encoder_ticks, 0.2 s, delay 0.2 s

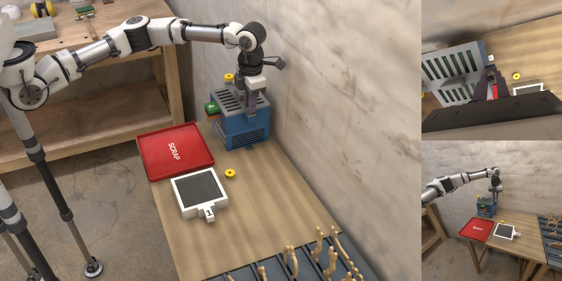R joints -31 97 86 69 -95 -96 -49, 866 -37 172, 0 0 -100, 20 -98 0, 19. Torso joints 688. Base. Camera 653 -978 865, 7 76 -65, 99 -14 -6
1690,3148,3023,2832,967,952,1485,19,688,0,0,2048

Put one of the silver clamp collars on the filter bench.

1717,3174,3000,2825,952,920,1461,9,687,0,0,2048
